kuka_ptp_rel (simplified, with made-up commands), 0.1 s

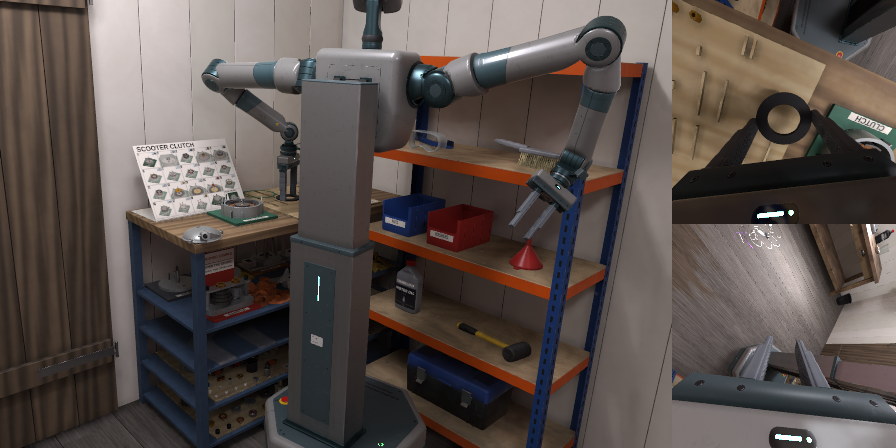R joints 11 112 -77 124 -71 62 -34, 17 -529 1044, -64 30 -70, -31 74 60, 42. L joints 74 95 -122 133 -126 56 -22, 255 480 930, 0 0 -100, -95 -31 0, 100. Torso joints 892. Base. Camera -1506 -943 1470, 80 54 -28, 57 -82 4

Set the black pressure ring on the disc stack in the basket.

R: PTP_REL {A1 -0.02, A2 -0.15, A3 0.05, A4 -0.10, A5 -0.03, A6 0.05, A7 0.07}
R: GRIP(42.6)
L: PTP_REL {A1 -0.59, A2 3.78, A3 1.95, A4 0.22, A5 2.21, A6 0.22, A7 -4.52}
L: GRIP(90.2)
SET_torso({t1 0.8})
